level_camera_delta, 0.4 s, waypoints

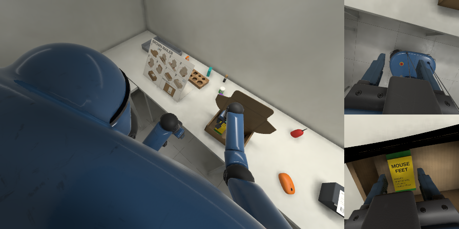R 335 784 372, 10 99 10, 74 0 -67, 66. L 27 702 286, 17 97 19, 75 0 -67, 69. Base. Camera 841, 0 87 50, 100 0 0

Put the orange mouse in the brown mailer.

R520440474501494500503 L500500500 B500500500
